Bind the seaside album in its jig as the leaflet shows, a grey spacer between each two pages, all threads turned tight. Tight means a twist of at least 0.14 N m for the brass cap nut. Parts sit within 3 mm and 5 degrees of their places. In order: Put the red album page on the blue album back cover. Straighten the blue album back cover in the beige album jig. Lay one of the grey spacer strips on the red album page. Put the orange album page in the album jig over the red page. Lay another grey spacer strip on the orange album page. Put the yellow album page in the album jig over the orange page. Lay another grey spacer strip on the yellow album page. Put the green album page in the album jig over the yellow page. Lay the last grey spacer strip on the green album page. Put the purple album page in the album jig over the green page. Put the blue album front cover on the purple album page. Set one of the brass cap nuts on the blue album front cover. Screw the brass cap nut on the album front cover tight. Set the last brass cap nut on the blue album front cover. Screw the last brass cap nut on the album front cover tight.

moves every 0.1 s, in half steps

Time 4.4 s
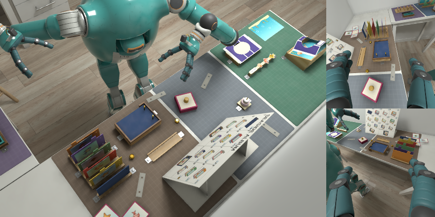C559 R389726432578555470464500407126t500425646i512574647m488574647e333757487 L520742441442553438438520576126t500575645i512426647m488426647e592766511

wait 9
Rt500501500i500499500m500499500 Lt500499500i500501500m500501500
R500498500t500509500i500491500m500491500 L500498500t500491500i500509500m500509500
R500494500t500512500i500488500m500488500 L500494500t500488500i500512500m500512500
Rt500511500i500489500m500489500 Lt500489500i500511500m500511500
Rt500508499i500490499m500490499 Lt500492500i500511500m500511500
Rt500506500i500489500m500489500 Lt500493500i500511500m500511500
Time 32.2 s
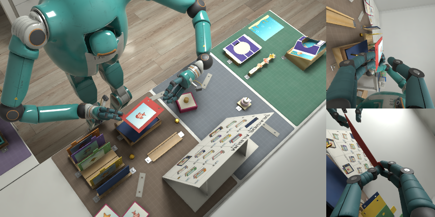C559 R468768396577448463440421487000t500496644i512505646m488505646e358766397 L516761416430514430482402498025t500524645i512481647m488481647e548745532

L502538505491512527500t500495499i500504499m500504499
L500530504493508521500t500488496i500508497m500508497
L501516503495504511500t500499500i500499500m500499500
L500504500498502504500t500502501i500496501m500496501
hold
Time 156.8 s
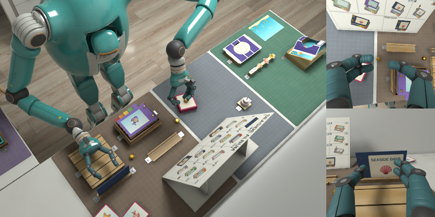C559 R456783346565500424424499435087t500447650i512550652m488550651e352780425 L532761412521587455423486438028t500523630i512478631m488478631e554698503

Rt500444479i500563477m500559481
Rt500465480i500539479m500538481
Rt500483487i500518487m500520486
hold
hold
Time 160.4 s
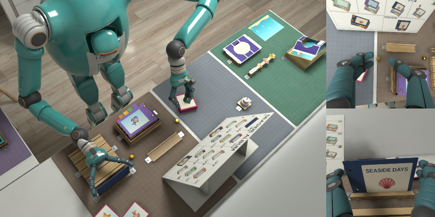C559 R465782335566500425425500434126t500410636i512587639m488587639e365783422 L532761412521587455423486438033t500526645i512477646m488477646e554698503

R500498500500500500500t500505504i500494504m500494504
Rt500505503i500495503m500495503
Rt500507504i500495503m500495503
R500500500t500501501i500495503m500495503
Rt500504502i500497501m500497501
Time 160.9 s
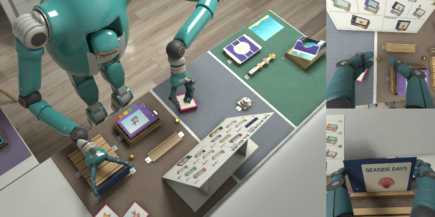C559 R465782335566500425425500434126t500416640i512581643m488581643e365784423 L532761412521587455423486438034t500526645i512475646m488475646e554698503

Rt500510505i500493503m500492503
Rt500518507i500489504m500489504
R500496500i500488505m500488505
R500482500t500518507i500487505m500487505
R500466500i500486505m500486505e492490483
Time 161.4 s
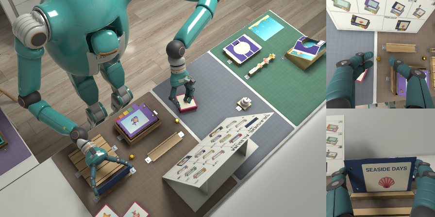C559 R465780335566500425425500434126t500418641i512580643m488580643e365783421 L532761412521587455423486438034t500526645i512475646m488475646e554698503

R500452500e489488480
R503448508505500504500e482480466
R510450524512500512500e474464443
R516458539521500517500e477452432
R519474547526500522500e493454434
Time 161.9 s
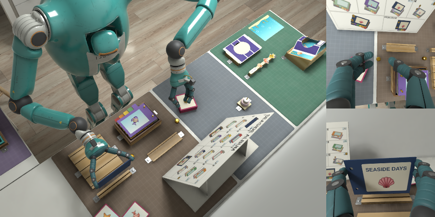C559 R466768338566508425425500434126t500417641i512580643m488580643e360775410 L532761412521587455423486438034t500526645i512475646m488475646e554698503

R519488552528500525500e511464444
R519494552528500525500e528472449
R519490552528500525500e542476453
R519490552528502527500e555480458
R521490552528502527500e566480463
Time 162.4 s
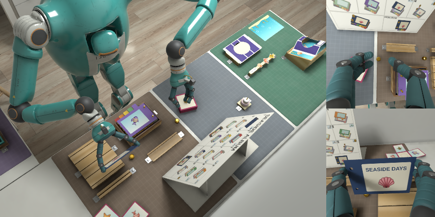C559 R472765353559544432425500434126t500417641i512580643m488580643e368768397 L532761412521587455423486438034t500526645i512475646m488475646e554698503

R522492551528500525500e570482467
R520496550528500525500e575484471
R520498550528500525500e578482474
R520498550528500525500e576474474
R520504550528502525500e575476482
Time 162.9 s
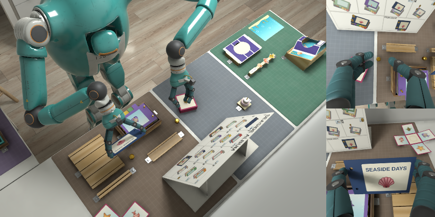C559 R477765368546572448425500434126t500417641i512580643m488580643e387763389 L532761412521587455423486438034t500526645i512475646m488475646e554698503

R521510548528502525500
R523512549528500525500
R522516551528500525500e567482500
R522518551527500524500e556468491
R523518549527502524500e545454480
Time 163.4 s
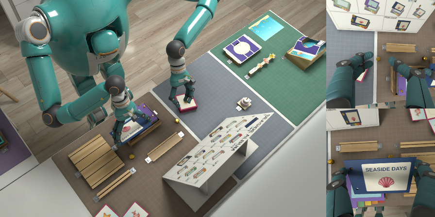C559 R483769382527591469425500434126t500417641i512580643m488580643e406757388 L532761412521587455423486437034t500526645i512475646m488475646e554698503

R523518549528502525500e543450479
R522520546529500523500e543456486
R522520546527500522500e544466495
R521516543526500522500e542474503
R517512537521500517500e536482507
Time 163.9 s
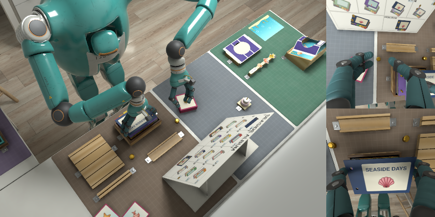C559 R488775395505600493425499434126t500417641i512580643m488580643e418747385 L532761412521587455423486438034t500526645i512475646m488475646e554698503

R511508524514500513500e526488506
R505506513508500506500e512496503
hold
hold
hold
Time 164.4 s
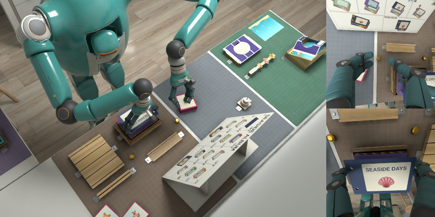C559 R490776399499600500425500434126t500417641i512580643m488580643e421745386 L532761412521587455423486438034t500526645i512475646m488475646e554698503

R498508499
R498516499499500497500e487500495
R496520498500500496500e482496490
R496516498500500496500e482496490
R496518498502500496500e484498491
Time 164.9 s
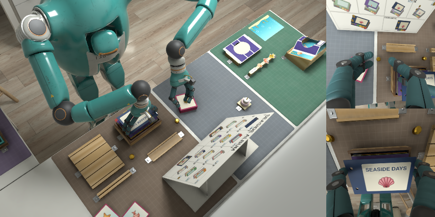C559 R489780399502600500425501434126t500417641i512580643m488580643e418745385 L532761412521587455423486438034t500526645i512475646m488475646e554698503

R496518498502500496500e486498492
Re492498494
hold
R500500500t500516506m500486505
hold
hold
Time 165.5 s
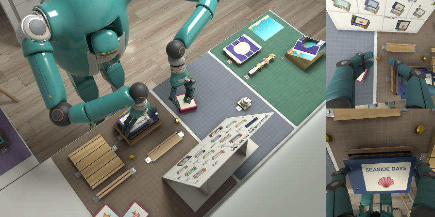C559 R489782399503600500425503434126t500417641i512579643m488579643e416745383 L532761412521587455423486438034t500526645i512475646m488475646e554698503

R502506501
R502510501
R502514501
R500514500
R500514500
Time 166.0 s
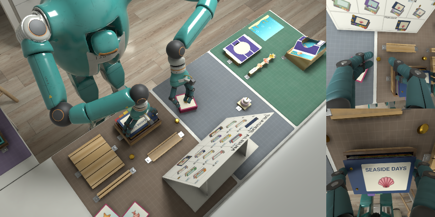C559 R489785399503600500425503434126t500417641i512579643m488579643e416746384 L532761412521587455423486438034t500526645i512475646m488475646e554698503

R500514500
hold
hold
R500500500
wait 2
R500498500
R498496499
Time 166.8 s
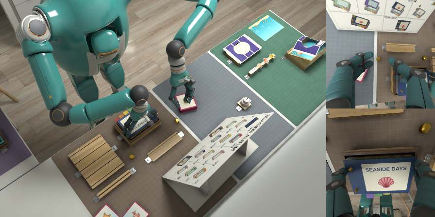C559 R489786399503600500425503434126t500417641i512579643m488579643e416747384 L532761412521587455423486438034t500526645i512475646m488475646e554698503

hold
hold
R500502500
R500504500
hold
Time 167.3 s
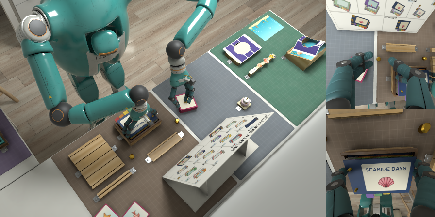C559 R489786399503600500425503434126t500417641i512579643m488579643e415747384 L532761412521587455423486438034t500526645i512475646m488475646e554698503

hold
R500498500
R500496500
R502496501
hold
R500502500
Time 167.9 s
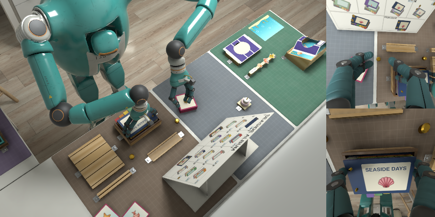C559 R489786399503600500425503434126t500417641i512579643m488579643e416747384 L532761412521587455423486438034t500526645i512475646m488475646e554698503

R501504498
R501504498
R500502500
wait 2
R500498500
R500496500
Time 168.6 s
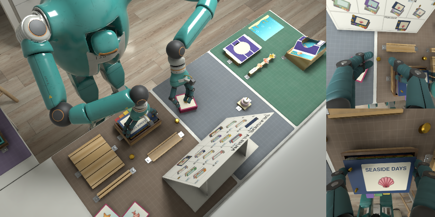C559 R489786399503600500425503434126t500417641i512579643m488579643e415747384 L532761412521587455423486438034t500526645i512475646m488475646e554698503

hold
hold
R499502502
R499504502
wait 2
R501498498
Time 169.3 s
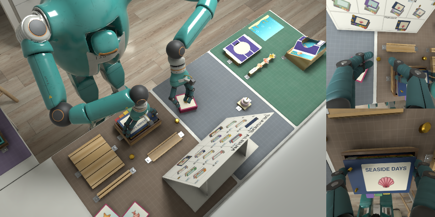C559 R489787399503600500425503434126t500417641i512579643m488579643e415747384 L532761412521587455423486438034t500526645i512475646m488475646e554698503

R501496498t500517507i500488505
hold
hold
R500502500
R500504500
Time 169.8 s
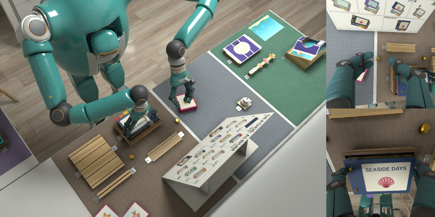C559 R489786399503600500425503434126t500417641i512579643m488579643e416747384 L532761412521587455423486438034t500526645i512475646m488475646e554698503

hold
R500502500
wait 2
R500498500
R500496500
hold
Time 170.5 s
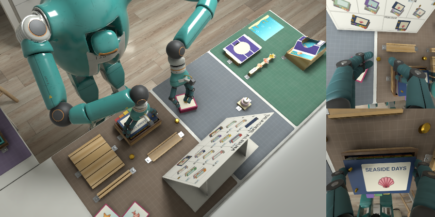C559 R489786399503600500425503434126t500417641i512579643m488579643e416747384 L532761412521587455423486438034t500526645i512475646m488475646e554698503

hold
R499502502
R499504502
hold
hold
R500492500
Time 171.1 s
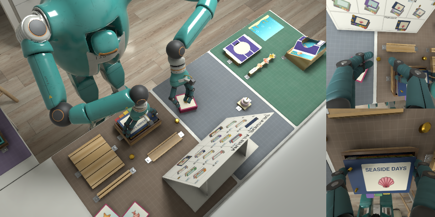C559 R489787399503600500425503434126t500417641i512579643m488579643e415747384 L532761412521587455423486438034t500526645i512475646m488475646e554698503

R499482497
R499478497e502482490
R500478500e503476488
R500478500e503476488
R500478500e502478490
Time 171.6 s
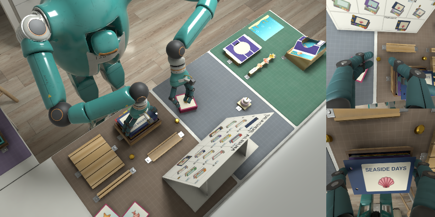C559 R489781399503600500425503434126t500417641i512579643m488579643e416742382 L532761412521587455423486438034t500526645i512475646m488475646e554698503

Re500486494
R500496500
hold
hold
R500508500498500499500
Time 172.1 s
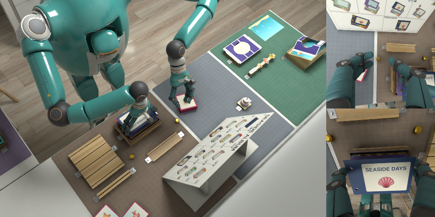C559 R489780399503600500425503434126t500417641i512579643m488579643e416741381 L532761412521587455423486438034t500526645i512475646m488475646e554698503

R502516501
R501512503498500499500i500489504
hold
R500500500
hold
hold
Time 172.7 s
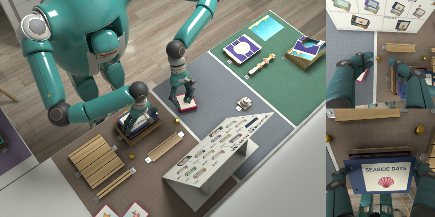C559 R489782399504600499425502434126t500417641i512579643m488579643e416742382 L532761412521587455423486438034t500526645i512475646m488475646e554698503

R498506499
R498512499
R500514500
R500514500
R500516500
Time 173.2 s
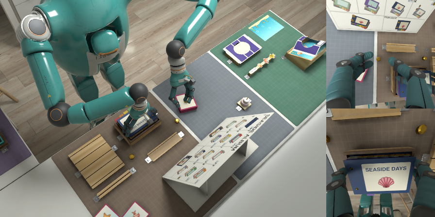C559 R489785399504600499425502434126t500417641i512579643m488579643e415743382 L532761412521587455423486438034t500526645i512475646m488475646e554698503

R500516500
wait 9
Rt500514506i500492504m500489505
Rt500505502i500497501m500496502
Rt500499500i500501500m500501500
Rt500498499i500502499m500502499
Rt500497498i500503498m500503498
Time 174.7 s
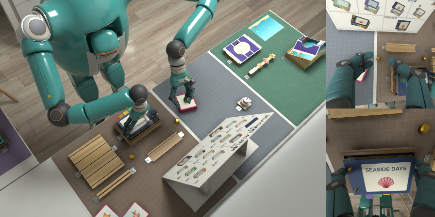C559 R489787399504600499425502434126t500415640i512582643m488581642e415744382 L532761412521587455423486438034t500526645i512475646m488475646e554698503

Rt500497497i500504497m500504497
Rt500492493i500509493m500509493
Rt500493495
Ri500506495
Rt500499499m500503498
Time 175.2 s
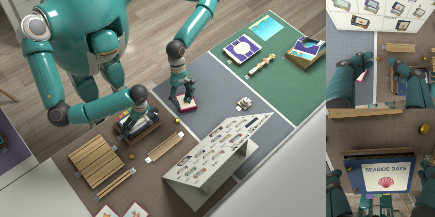C559 R489787399504600499425502434126t500407634i512591635m488590636e415744382 L532761412521587455423486438034t500526645i512475646m488475646e554698503

Ri500502499
hold
L500502500500502500500
L498508499506510500500
L499516497513518501500
L500522496517526501500
